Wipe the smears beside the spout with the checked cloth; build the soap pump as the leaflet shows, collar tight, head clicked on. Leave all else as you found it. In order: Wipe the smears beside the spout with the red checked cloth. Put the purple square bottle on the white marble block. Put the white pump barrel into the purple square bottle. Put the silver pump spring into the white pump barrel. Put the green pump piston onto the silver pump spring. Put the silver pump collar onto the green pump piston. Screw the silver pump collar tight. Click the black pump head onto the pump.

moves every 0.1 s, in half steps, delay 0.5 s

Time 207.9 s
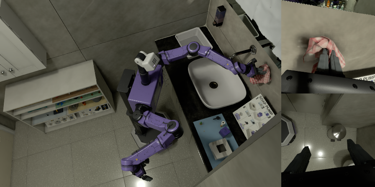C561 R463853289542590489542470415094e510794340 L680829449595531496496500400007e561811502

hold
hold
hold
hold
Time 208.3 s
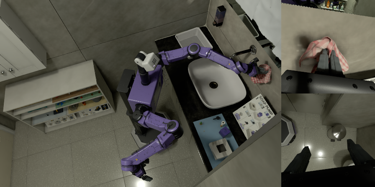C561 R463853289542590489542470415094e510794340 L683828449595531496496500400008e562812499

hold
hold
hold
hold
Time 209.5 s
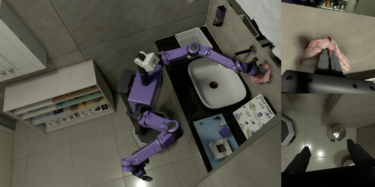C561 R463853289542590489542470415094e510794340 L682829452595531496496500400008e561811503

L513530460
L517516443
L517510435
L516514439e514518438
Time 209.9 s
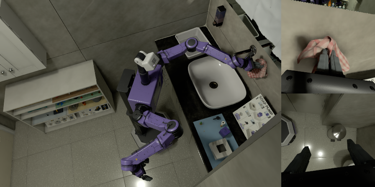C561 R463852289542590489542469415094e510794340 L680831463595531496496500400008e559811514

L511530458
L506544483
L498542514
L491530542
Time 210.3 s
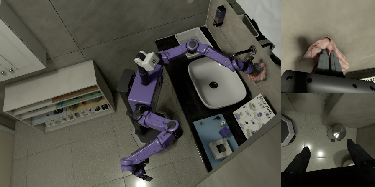C561 R463852289542590489542469415094e510794340 L681836459595531496496500400008e561813509

L486514560
L485508567
L486516560
L490528546
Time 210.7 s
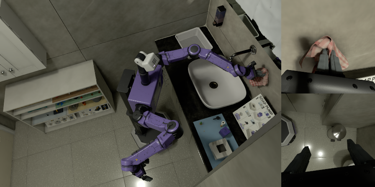C561 R463853289542590489542470415094e510794340 L683841450595531496496500400007e563817502

L497538521e496518519
L503542496e503526496
L510532466
L515518446
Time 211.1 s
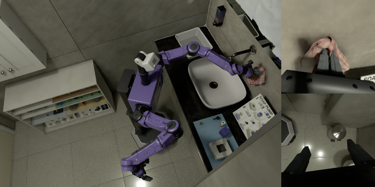C561 R463853289542590489542470415094e510794340 L681844458595531496496500400007e561817509

L519506433
L513502430
L484500444
L450500460
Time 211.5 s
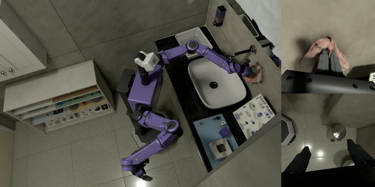C561 R463853289542590489542470415094e510794340 L680850463595531496496500400007e560819514

L420492476500500502500e489486554
L401482483501500506500
L385470485500500512500
L377462484500500516500
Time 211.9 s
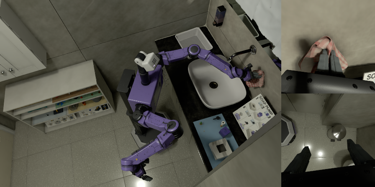C561 R463853289542590489542469415094e510794341 L682852453595531496496500400007e563821503

L371458485501500520500e474464560
L369458487501500520500e475468552
L367458488501500522500e476468544
L375458489501500520500e477466535
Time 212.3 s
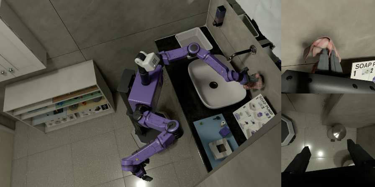C561 R463852289542590489542470415094e510794341 L669851447594533497496500400007e561817511

L410470492502500516500
hold
L484496498
hold
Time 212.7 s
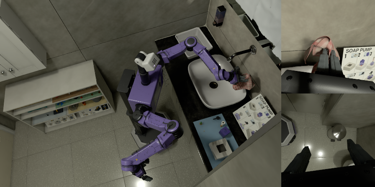C561 R463853289542590489542470415094e510794340 L647844445590542496496500400007e556811521

hold
hold
hold
hold
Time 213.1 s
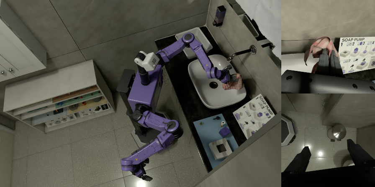C561 R463853289542590489542470415094e510794340 L633839444587549496496500400007e555808523

L498500500
hold
hold
hold
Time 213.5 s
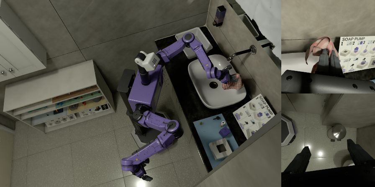C561 R463853289542590489542470415094e510794340 L633839444587550497496500400007e554808523

hold
hold
hold
hold
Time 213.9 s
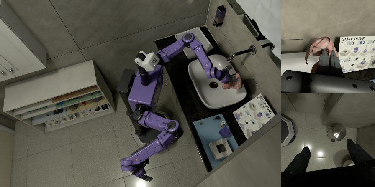C561 R463853289542590489542470415094e510794340 L633839444587550497496500400007e554808523

hold
hold
hold
hold
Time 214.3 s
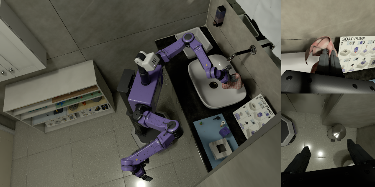C561 R463853289542590489542470415094e510794340 L633839444587550497496500400007e554808524

hold
hold
hold
hold
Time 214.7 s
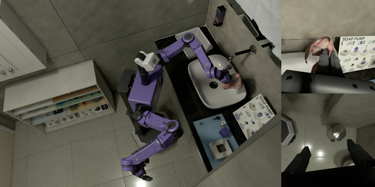C561 R463853289542590489542470415094e510794340 L633839444587550497496500400007e554808524

hold
hold
hold
hold
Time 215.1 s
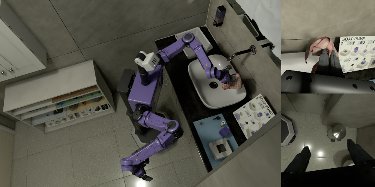C561 R463853289542590489542470415094e510794340 L633839444587550497496500400007e554808524

hold
hold
hold
hold
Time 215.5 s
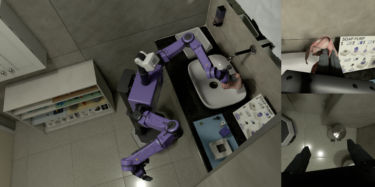C561 R463853289542590489542470415094e510794340 L633839444587550497496500400007e554808524

L478476531499496504500
L456452562499490508500
L439432589498486512500
L432426596500486514500e451486567
L432426596500486514500
L434430596500486514500
L438438597498484514500
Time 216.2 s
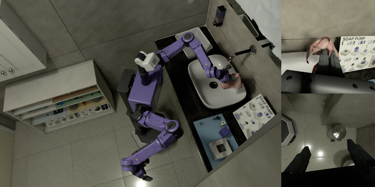C561 R463853289542590489542470415094e510794340 L630836448586552498498500400007e552807527

L441446599498484514500
L445458604500482512500
L450468608500482512500
L458482611500482512500
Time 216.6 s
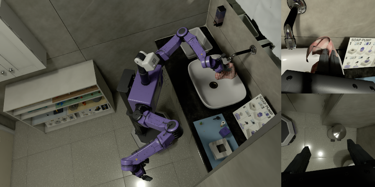C561 R463853289542590489542470415094e510794340 L619824464581558505506499400007e543804539

L465494612499482510500
L469506615499482510500
L473518617499480508500
L480530622497480508500
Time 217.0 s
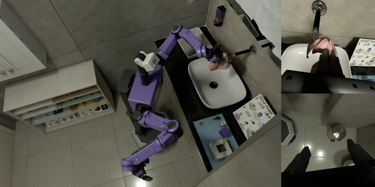C561 R463853289542590489542470415094e510794340 L611817479577563510514499401007e536805546

L484542623499480506500
L489548627499480506500
L489552627499480504500
L491554626499480504500
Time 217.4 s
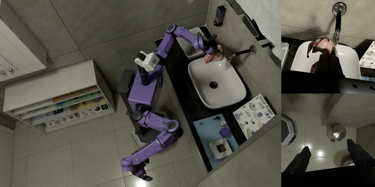C561 R463853289542590489542470415094e510794341 L605816498572567517524499403007e528811554

L489556627499480504500e438560516
L489558625499480506500
L489558625499480506500
L486560621497482506500
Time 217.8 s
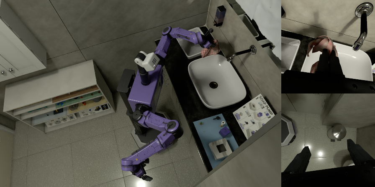C561 R463853289542590489542470415094e510794340 L602823519567570524534499406007e518822561

L482564618497484508500
L479568614495484509500
L475570610493486511500
L472574607491488511500
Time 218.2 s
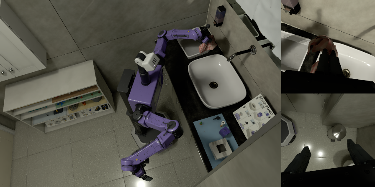C561 R463853289542590489542470415094e510794341 L601832540562572530545499411007e508833564

L469578603492488513500
L465582600490490515500e468536490
L462584596490490515500
L460588592488492518500
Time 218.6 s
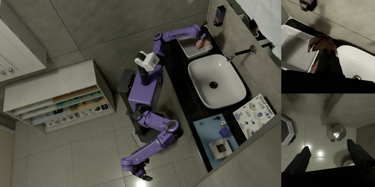C561 R463853289542590489542470415094e510794341 L598843560556576534553499415007e499841565

L458590590486494518500
L455592589486494518500
L457592585486494518500
L462594578488494516500e497512496
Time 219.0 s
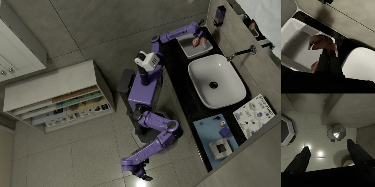C561 R463852289542590489542470415094e510794341 L593857578547582533558499419007e492847564

L467596571490496513500e503514496
L476598560491496511500e505514495
L482600549495498509500e508510497
L493604537497498504500e509512495
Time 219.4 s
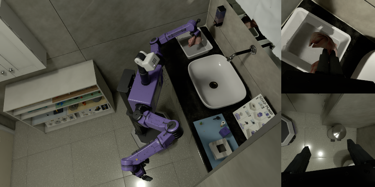C561 R463853289542590489542470415094e510794340 L586872593537589528561499421007e488851562

L498606529e511514494
L503608524e515516494
L507606519e517516494
L506594513502500500500e517516494
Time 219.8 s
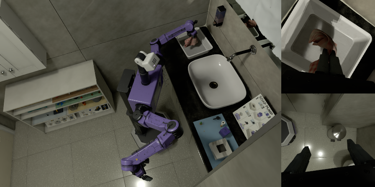C561 R463853289542590489542470415094e510794340 L580891606528594522564500423007e489853562

L505580507e515514494
L502566502e513514494
L502556500e511514492
L500538500
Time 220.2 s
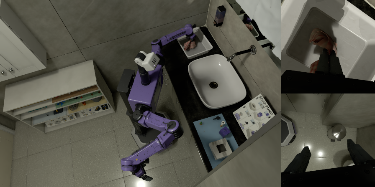C561 R463853289542590489542470415094e510794340 L580910611526594521564499423007e491855561

hold
hold
hold
hold
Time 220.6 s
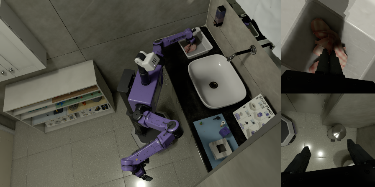C561 R463852289542590489542470415094e510794340 L581923612526594522564500423007e494858560

hold
L500500500500500500540
L500500500500500500540
L500500500500500500540
L502500500500500500527
